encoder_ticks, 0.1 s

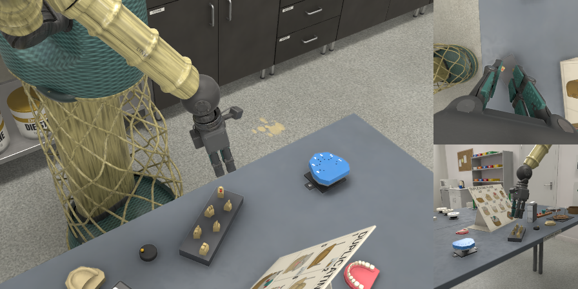R joints 140 20 24 119 -48 -27 -10, 660 -105 1101, 11 20 -97, 85 -52 -1, 25. Torso joints 778. Base. Camera 1196 -724 1951, -48 54 -69, 75 67 0
3641,2279,2323,3407,1501,1741,1935,25,778,0,0,2048

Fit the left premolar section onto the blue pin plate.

3611,2354,2335,3413,1459,1762,1833,25,778,0,0,2048
